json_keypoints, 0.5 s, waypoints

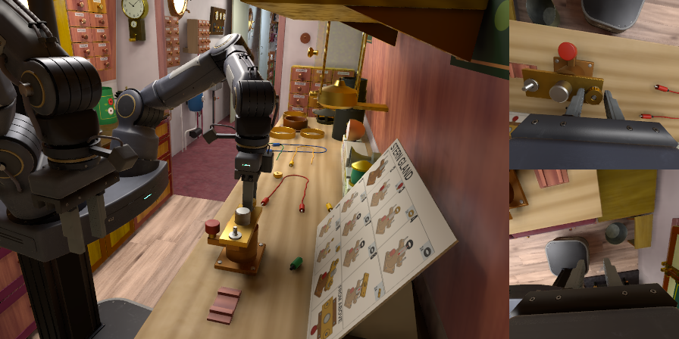R 372 -314 155, -1 0 -100, 6 -100 0, 33. L 516 -17 108, 0 0 -100, -20 98 0, 35. Base. Camera 750 -629 453, -32 87 -38, 93 36 4
{"right": {"points": [372.8, -314.3, 275.2, 370.4, -287.8, 155.2, 373.8, -340.8, 155.2]}, "left": {"points": [515.2, -16.7, 227.6, 510.0, 10.4, 107.6, 521.0, -43.7, 107.6]}, "base": [0.0, 0.0, 0.000]}

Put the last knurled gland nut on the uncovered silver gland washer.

{"right": {"points": [372.7, -314.5, 275.1, 370.4, -287.9, 155.1, 373.8, -341.0, 155.1]}, "left": {"points": [513.4, -1.2, 258.1, 503.4, 30.2, 138.2, 523.2, -32.0, 138.0]}, "base": [0.2, 0.0, 0.000]}
